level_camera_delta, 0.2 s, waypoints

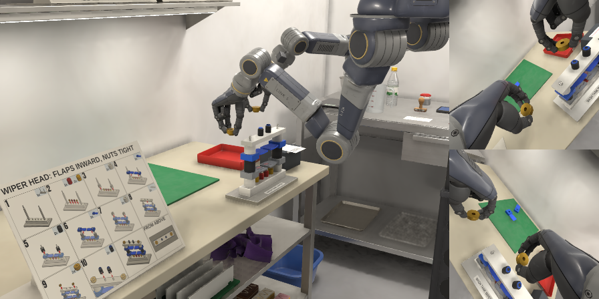R 100 345 1673, 0 100 0, -98 0 21, 21, tips 15 28 124, 24 64 125, 6 65 125, -10 42 56, -22 41 51. L 20 380 1522, 0 100 1, 64 1 -77, 22, tips 14 -27 124, 24 -65 125, 6 -64 125, -10 -43 56, -22 -42 51. Base. Camera 1509, 0 28 96, 100 0 0

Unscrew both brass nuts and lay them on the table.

R468493461500500500485t501513497i498492498m500493498r500500500l500500500 L460509481500500500485t502486497i498509497m500504499r500501500l500500500 B500500500
